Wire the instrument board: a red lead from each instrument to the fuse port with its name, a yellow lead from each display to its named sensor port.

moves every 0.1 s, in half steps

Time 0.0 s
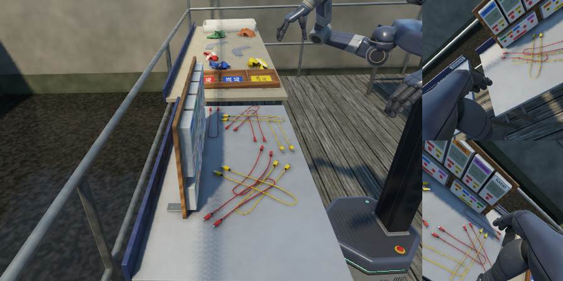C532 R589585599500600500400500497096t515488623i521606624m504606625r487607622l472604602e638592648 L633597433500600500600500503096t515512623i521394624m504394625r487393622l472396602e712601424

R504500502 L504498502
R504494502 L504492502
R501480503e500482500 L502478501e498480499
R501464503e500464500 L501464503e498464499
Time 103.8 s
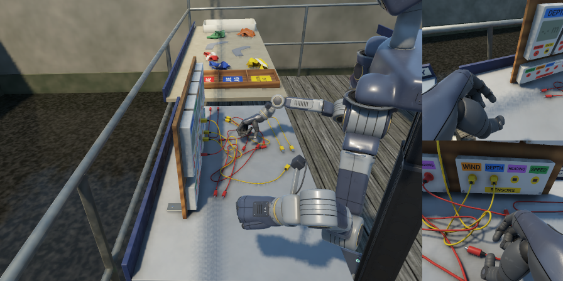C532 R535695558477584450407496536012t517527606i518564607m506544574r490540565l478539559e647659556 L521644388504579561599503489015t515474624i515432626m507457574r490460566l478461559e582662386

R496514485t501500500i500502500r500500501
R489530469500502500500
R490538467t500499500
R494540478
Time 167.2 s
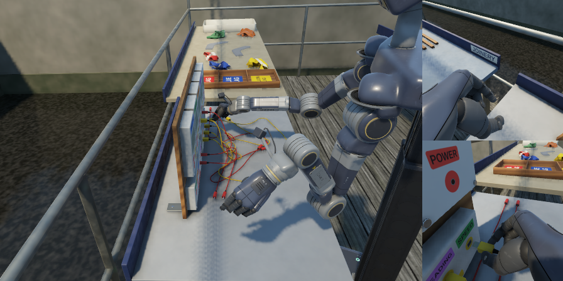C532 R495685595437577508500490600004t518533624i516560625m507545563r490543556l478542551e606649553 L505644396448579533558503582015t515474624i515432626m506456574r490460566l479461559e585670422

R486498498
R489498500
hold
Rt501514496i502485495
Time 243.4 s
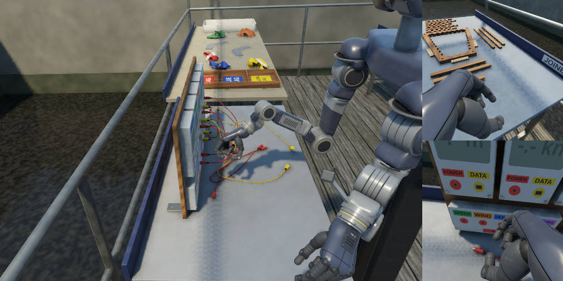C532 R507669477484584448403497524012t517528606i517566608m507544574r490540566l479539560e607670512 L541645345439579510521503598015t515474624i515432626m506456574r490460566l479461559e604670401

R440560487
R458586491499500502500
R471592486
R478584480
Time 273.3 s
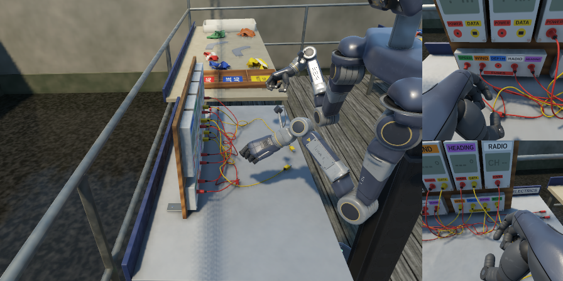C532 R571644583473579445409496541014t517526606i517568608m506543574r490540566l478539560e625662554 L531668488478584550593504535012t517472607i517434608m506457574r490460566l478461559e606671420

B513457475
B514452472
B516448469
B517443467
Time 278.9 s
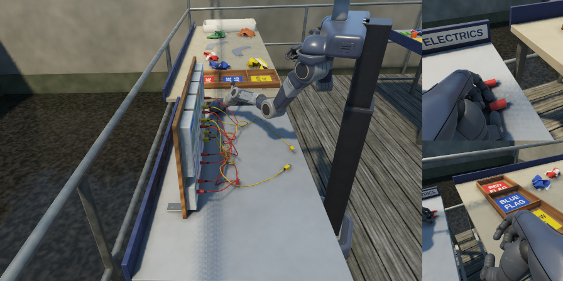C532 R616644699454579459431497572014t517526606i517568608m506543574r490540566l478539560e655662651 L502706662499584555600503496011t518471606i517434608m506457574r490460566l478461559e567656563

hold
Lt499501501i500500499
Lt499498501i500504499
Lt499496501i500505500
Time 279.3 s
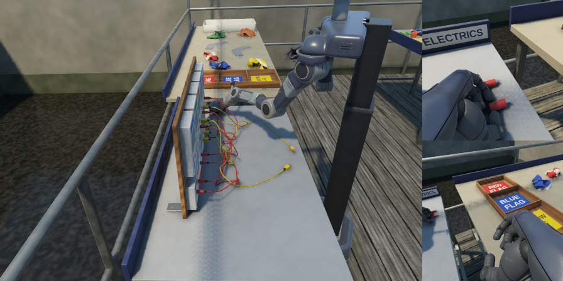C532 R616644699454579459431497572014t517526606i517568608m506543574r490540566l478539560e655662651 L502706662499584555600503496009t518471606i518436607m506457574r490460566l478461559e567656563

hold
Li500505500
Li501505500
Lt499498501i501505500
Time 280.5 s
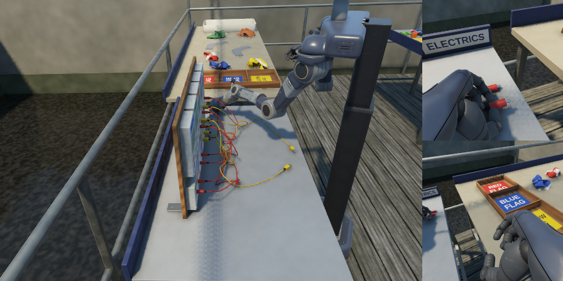C532 R616644699454579459431497572014t517526606i517568608m506543574r490540566l478539560e655663651 L502700661498584555600503498001t518466606i519443608m507457568r490460561l479460555e567657563

L509412458500486500500t500492496i501509495m500500497r500500497l500499498
L514410443500482500500m500500497l500499498
L517412435500480500500t501490495i502510494m500500497r500499497l500499498
L517414429500478500500t501489494i502512493m500499498l500499498
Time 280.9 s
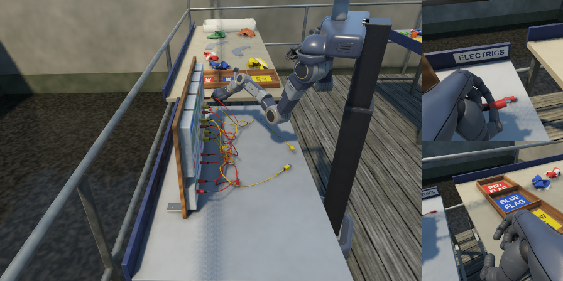C532 R616644699454579459431497572014t517526606i517568608m506543574r490540566l478539560e655662651 L505681649491584554599504512001t518466606i518443608m507457564r490459557l478459552e571662557

L518416427498476499500t501487493i503513492m500499498
L518420423498474499500t501485492i502515491m500499499r499499499
L518422418500472500500t502484491i502516489m500499499
L518430412500470500500r500498499
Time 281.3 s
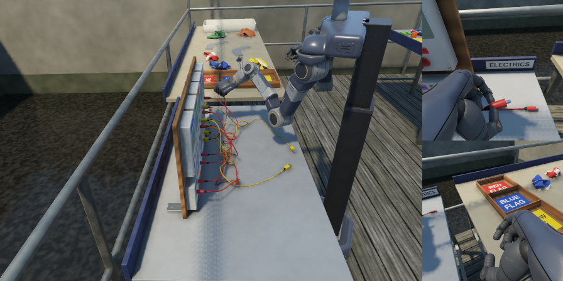C532 R616644699454579459431497572014t517526606i517568608m506543574r490540566l478539560e655662651 L508663632480584551595504531002t518466606i519443608m507455563r490458556l478458551e574664554

L520440406498470499500
L518452401498468499500
L516466396498466499500
L516478392498466499500
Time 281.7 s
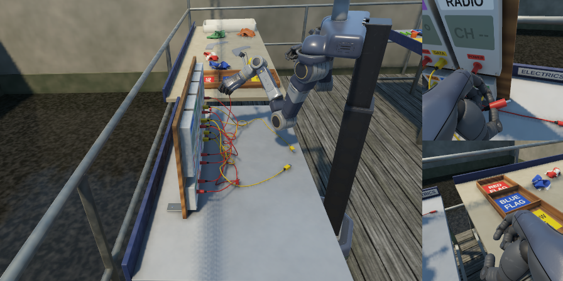C532 R616644699454579459431497572014t517526606i517568608m506543574r490540566l478539560e655662651 L512654610469584545585504552002t518466606i519443608m507455563r490457556l478458551e577666551

L515486389500464500500
L511490387500466500500
L507492388498468499500
L502494388498468499500
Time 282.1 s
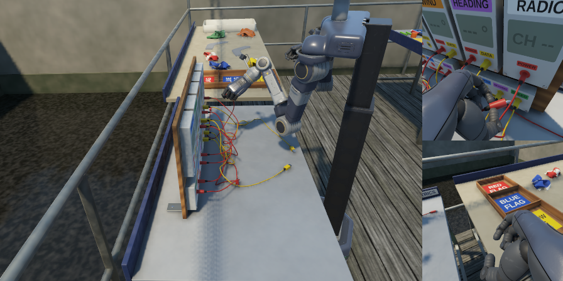C532 R616644699454579459431497572014t517526606i517568608m506543574r490540566l478539560e655662651 L513652586459584536570503572002t518466606i519443608m507455563r490457556l478458551e581669544

L500494387498470499500
L499494386498472499500
L498496388500474500500
L495496389500474500500t502485492i503515491r499500500
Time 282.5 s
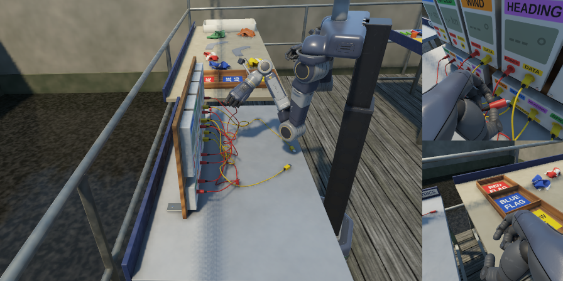C532 R616644699454579459431497572014t517526606i517568608m506543574r490540566l478539560e655662651 L513651562453584527554503584002t518466606i519443608m507455563r490457556l478458551e584671537

L493498390498474499500t501487493i502513492
L494506391498474499500t501492496i502509495l500500499
L496514392500476500500t501493497i501508496
L498522393500476500500
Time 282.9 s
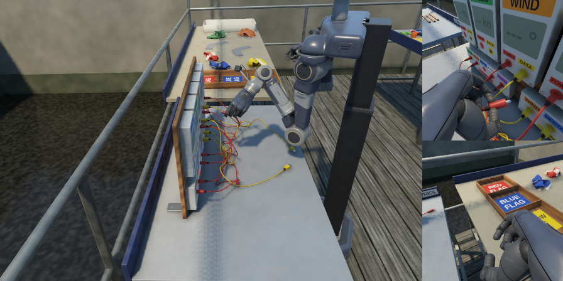C532 R616644699454579459431497572014t517526606i517568608m506543574r490540566l478539560e655662651 L511653538449584517537503593002t518466606i519443608m507455563r490457556l478458550e589672530

L497532394500476500500
L499542400500476500500t501492496i502509495
L500550402500478500500
L502556405500478500500t501490495i502510493
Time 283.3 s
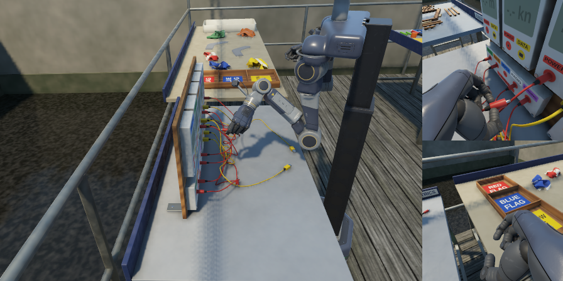C532 R616644699454579459431497572014t517526606i517568608m506543574r490540566l478539560e655662651 L511663516448585509521503598002t519466606i519443608m507455563r490457556l478458550e600671521

L503558408500478500500t501489494i502512492l500500501
L500560409498478499500t501487493i503513491
L498560408498480499500t501485492i503515490
L490562411499480502500t501484491i502516489l501500500
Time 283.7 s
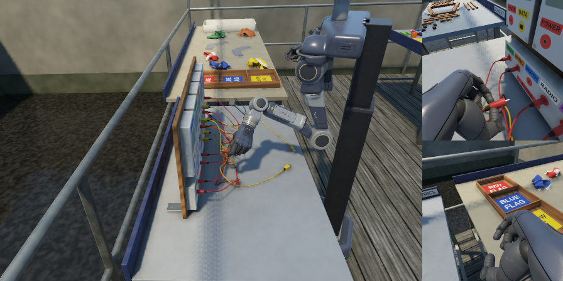C532 R616644699454579459431497572014t517526606i517568608m506543574r490540566l478539560e655662651 L510676496447585500505503600002t519466606i518443608m507455563r489457556l477458551e609670518

L479562417499480502500
L460554437500484500500
L439544459500490500500
L436530481
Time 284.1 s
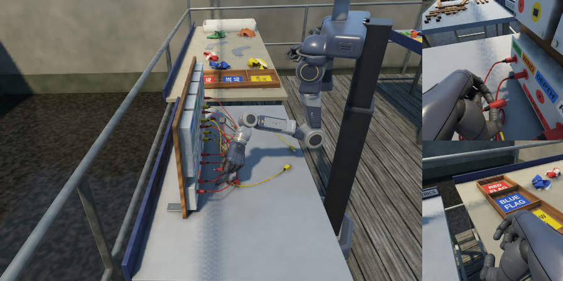C532 R616644699454579459431497572014t517526606i517568608m506543574r490540566l478539560e655662651 L500688484447585495495503600002t518466606i518443608m507455563r489457556l478458551e601671524

L447516497
L471506503
Lt501488494i503513492
Lt501492496i502509495m500500499
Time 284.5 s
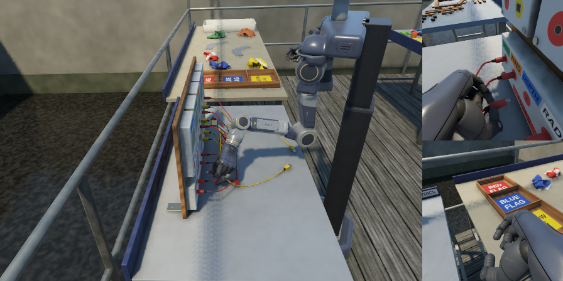C532 R616644699454579459431497572014t517526606i517568608m506543574r490540566l478539560e655662651 L495689484447585494495503600002t518466606i518443608m507455562r489457556l478458551e594672527

Lt500493497i501508496
hold
Lm500500501
L500500500
hold
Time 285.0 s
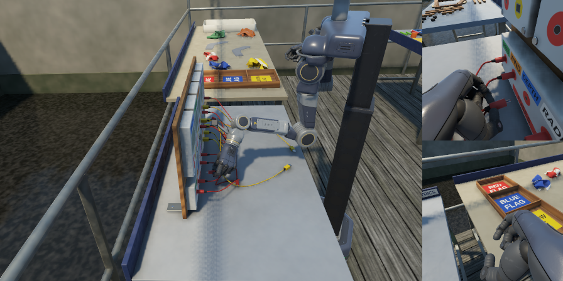C532 R616644699454579459431497572014t517526606i517568608m506543574r490540566l478539560e655662651 L495689484447585494495503600002t518466606i518443608m507455563r489457556l478458551e594672527

L501500498
hold
hold
L483498499500508500500
L468498499500516500500
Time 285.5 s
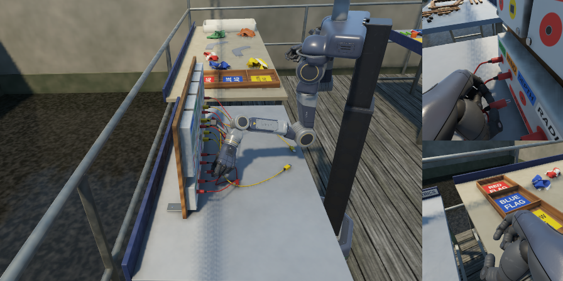C532 R616644699454579459431497572014t517526606i517568608m506543574r490540566l478539560e655662651 L492689484447585497499503600002t518466606i518443608m507455563r489457556l478458551e593672528

L470498498500514500500
L481498498
L485498500
L487500499
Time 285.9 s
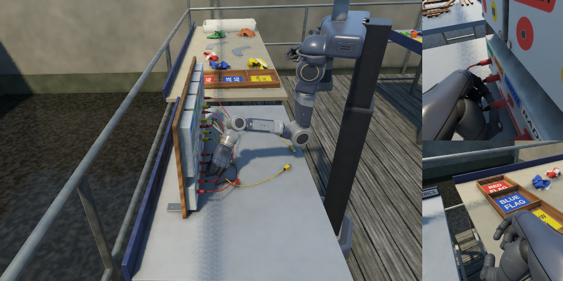C532 R616644699454579459431497572014t517526606i517568608m506543574r490540566l478539560e655662651 L487689484447585499503504600002t518466606i518443608m507455563r489457556l478458551e589672529

L492500499
Li502509494
Lt501491496i502511493
Lt502489495i503512492
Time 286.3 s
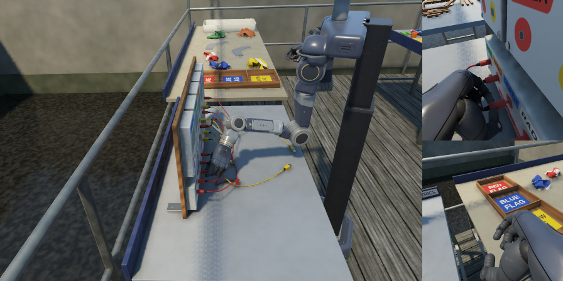C532 R616644699454579459431497572014t517526606i517568608m506543574r490540566l478539560e655662651 L487689484447585499503504600002t517466606i518443608m507455563r489457556l478458551e588672530

Lt502487494i503514492
Lt503483491i504517489
L495498502500498500500t504475483i506524481
L489496504t504474483i506525480
L486496507t504473482
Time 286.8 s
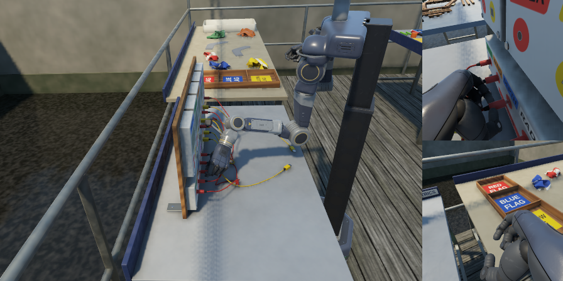C532 R616644699454579459431497572014t517526606i517568608m506543574r490540566l478539560e655662651 L487689484447585498502504600001t517465606i518443608m507455563r489457556l478458551e587671530

L483496508i506526479
L483496508t505474482
L481496509
L477496512
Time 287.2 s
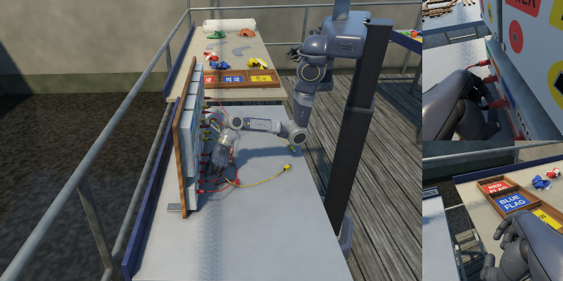C532 R616644699454579459431496572014t517526606i517568608m506543574r490540566l478539560e655662651 L486689485448585498501504600001t516464606i518442608m507455563r489457556l478458551e586671531

L475496513
hold
hold
hold
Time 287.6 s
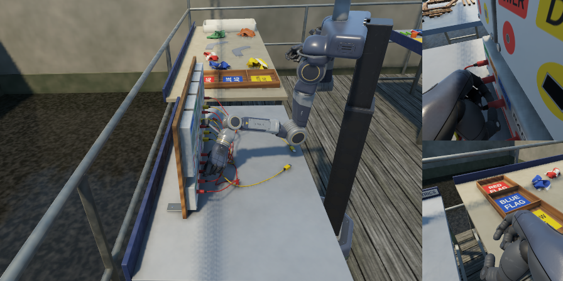C532 R616644699454579460431496572014t517526606i517568608m506543574r490540566l478539560e655662651 L485689485448585497501504600000t516463605i518441609m507455563r489457556l478458551e584671531

hold
L492498503t504480487i505522485
L500500500t501493496i501509496
L501500498t500501500i500499500
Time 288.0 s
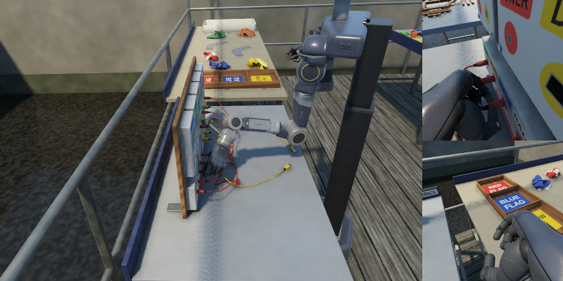C532 R616644699454579460431497572014t517526606i517568608m506543574r490540566l478539560e655662651 L485689485447585498502503600001t517464606i518442609m507455563r489457556l478458551e585671531

L500494500t500502500i500498500
L508476501500500500500t500503501i500497500
L522456499t500504500i500497499
L550448500t500505500i499494499m500501505r500502504l501502504
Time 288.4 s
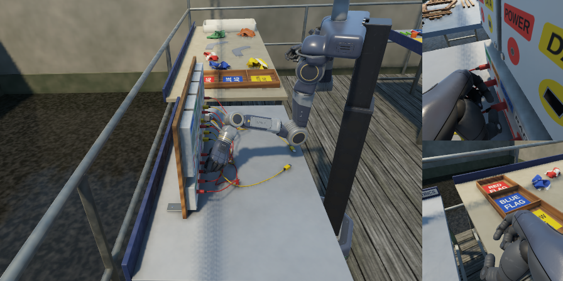C532 R616644699454579459431497572014t517526606i517568608m506543574r490540566l478539560e655662651 L487684485447585498502504600006t516468606i518438609m507455563r489457556l478458551e586671531

L572444509500502500500t500504500m500501506r500501503l500501503
L566438535500508500500t501503501m500500506r500502506l501502506
L547432559500510500500m500500506r500500504
L527432575500512500500t501501500m500501505r500500504l500500503
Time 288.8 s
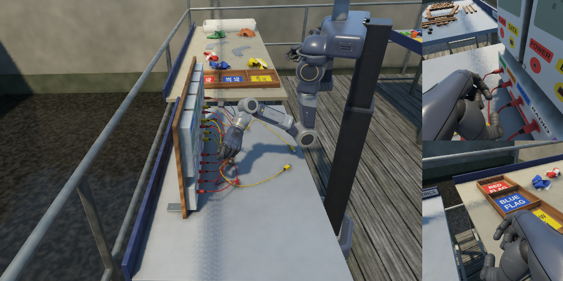C532 R616644699454579460431497572014t517526606i517568608m506543574r490540566l478539560e655662651 L500670492446584500506504600012t517472607i517433608m507456570r490459562l479461557e594672527

L517432583501514498500i500501500r500500502l500500502
L513434586501514498500m500500502r500500502
L512438588502514501500
L513444591502516501500r500500501l501500501
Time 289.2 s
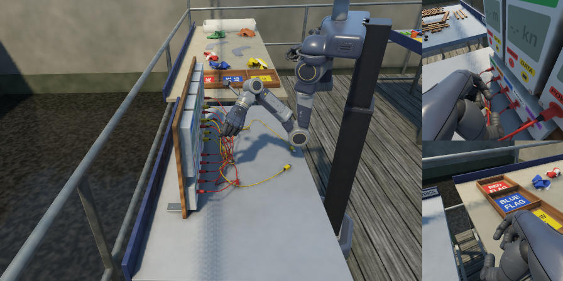C532 R616644699454579459431497572014t517526606i517568608m506543574r490540566l478539560e655662651 L503656511447584506516504599012t517472606i517434608m507456574r490459565l478461559e588672530

L514452595500516500500r500501501
L516466600500516500500
L517478603500516500500r500501501
L519490604502516501500
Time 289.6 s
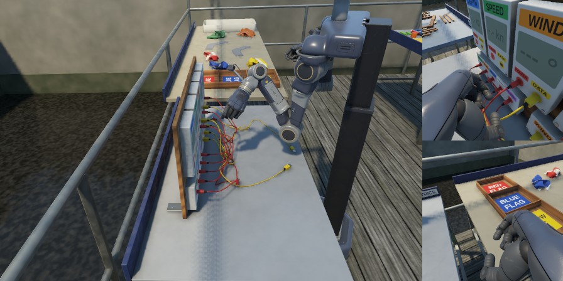C532 R616644699454579459431497572014t517526606i517568608m506543574r490540566l478539560e655662651 L506648533448584511528504596012t517472606i517434608m507456574r490460566l479461559e582670536

L520500606502516501500
L521506605501516498500
L519508604501518498500
L517508603502518501500
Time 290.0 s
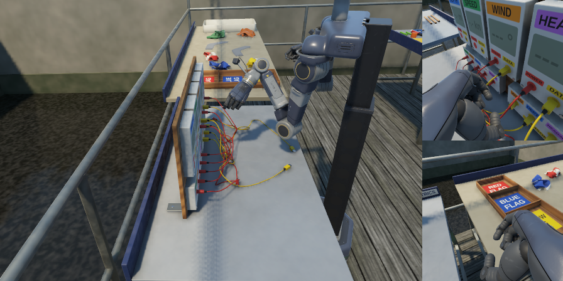C532 R616644699454579459431497572014t517526606i517568608m506543574r490540566l478539560e655662651 L511649557450584518539504592012t517472606i517434608m507456574r490460566l479461559e581669541

L519510604502518501500
L517510603502520501500
L515510602500522500500
L512510603500522500500
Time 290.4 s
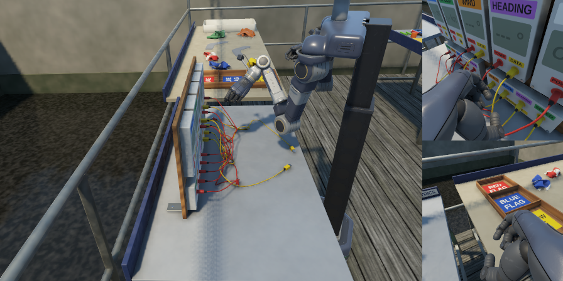C532 R616644699454579459431497572014t517526606i517568608m506543574r490540566l478539560e655662651 L514651581452584525552504585012t517472606i517434608m507456574r490460566l479461559e580668547

L511510602503522499500
L506510603503524499500
L502514603502526501500
L492524599502526501500
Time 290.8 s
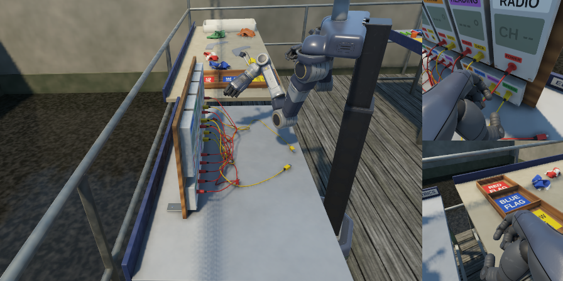C532 R616644699454579459431497572014t517526606i517568608m506543574r490540566l478539560e655662651 L516654605457584533566504575012t517472606i517434608m507456574r490460566l479461559e578665554

L487536592502524501500
L479562569502518501500
L477586544502512501500
L474600519
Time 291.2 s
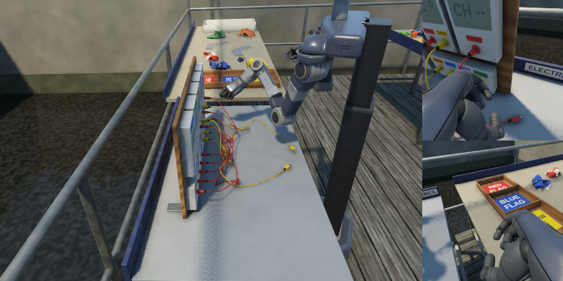C532 R616644699454579459431497572014t517526606i517568608m506543574r490540566l478539560e655662651 L512667622462584539576504565012t517472606i517434608m507456574r490460566l479461559e578664556

L473604506
L472600499
L471590496500502500500
L474570495
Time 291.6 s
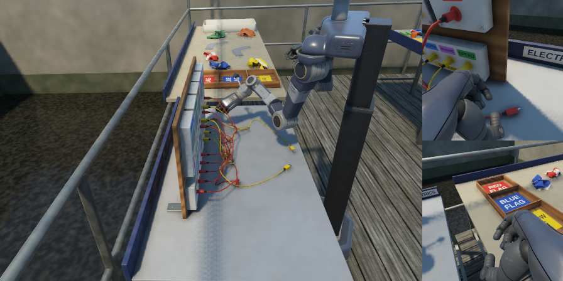C532 R616644699454579459431497572014t517526606i517568608m506543574r490540566l478539560e655662651 L506689623463584539577504564012t517472606i517434608m507456574r490460566l479461559e579666551

L481548494
L491524496
hold
hold
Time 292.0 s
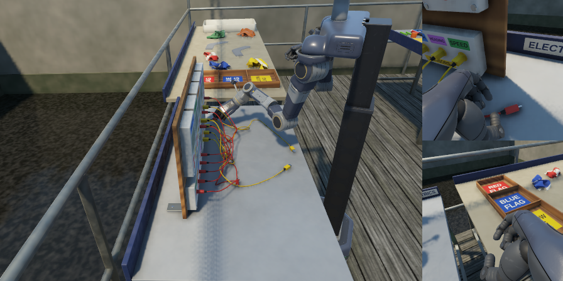C532 R616644699454579459431497572014t517526606i517568608m506543574r490540566l478539560e655662651 L503696623463584540577504564012t517472606i517434608m507456574r490460566l479461559e578666550

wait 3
L502498496
L502496496
hold
hold
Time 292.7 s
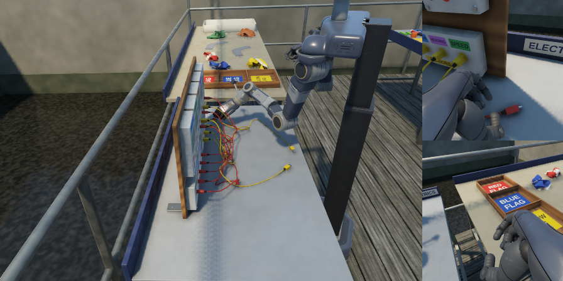C532 R616644699454579459431497572014t517526606i517568608m506543574r490540566l478539560e655662651 L503695623463584540577504564012t517472606i517434608m507456574r490460566l479461559e578666550

hold
L486514512
L473530523
L475540524
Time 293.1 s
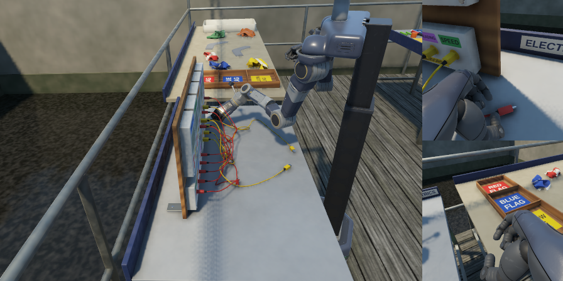C532 R616644699454579459431497572014t517526606i517568608m506543574r490540566l478539560e655662651 L499700626463584539577504564012t517472606i517434608m507456574r490460566l479461559e577665553

L484540517
L492532508
L497524501
L499512497
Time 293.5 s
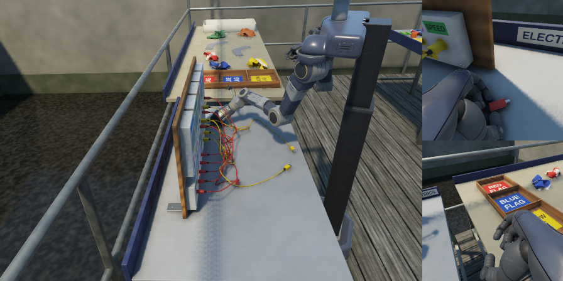C532 R616644699454579459431497572014t517526606i517568608m506543574r490540566l478539560e655662651 L498706628462584540577504564012t518472605i517434608m507456574r490460566l479461559e575663556

hold
L499506497501500498500
hold
Lt499501502
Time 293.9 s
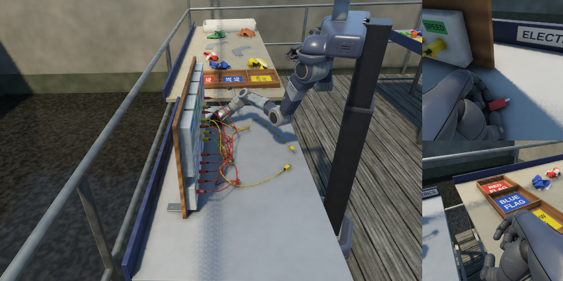C532 R616644699454579459431497572014t517526606i517568608m506543574r490540566l478539560e655662651 L498706628463584540577503564012t518472605i517434608m507456574r490460566l479461559e575663556

hold
Lt499497502i500504500
Lt500496501i501505500
Li501505500
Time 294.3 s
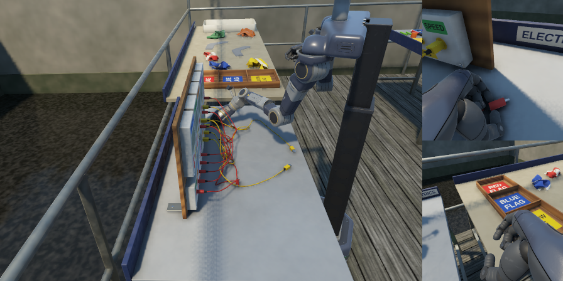C532 R616644699454579459431497572014t517526606i517568608m506543574r490540566l478539560e655662651 L498706629463584541577503564007t519469606i518438608m507456574r490460566l479461559e575663556

Lt499497500i501505500
Li501505500
Lt499498501i500505500
Lt499499499i500503498
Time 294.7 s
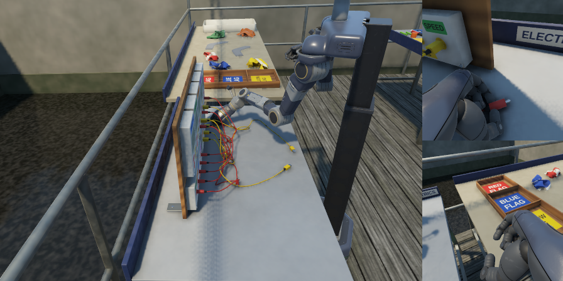C532 R616644699454579459431497572014t517526606i517568608m506543574r490540566l478539560e655662651 L498706629463584541577503564004t519468606i518442609m507456574r490460566l479461559e575663556

Lt500491496i502510494m500500497r500499498l500500498
Lt501484492i503515490r500500497
Lt501483492i503516490m500500497r500500497l501500497
L502500494m500500497r500500497
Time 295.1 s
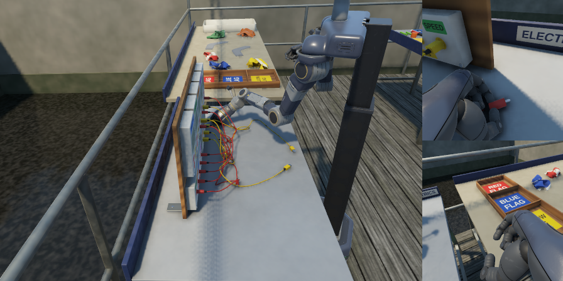C532 R616644699454579459431497572014t517526606i517568608m506543574r490540566l478539560e655662651 L498706629463584540577503564001t519466605i519444607m507456571r490460563l479461557e575663556

L502480494m500500497r500500497l501499497
L504452495m500500497r500500497
L511422496t500488494i502513493m500500497r500500497l500500498
L520406493t500492496i501508496m500500497r500499497l500500498
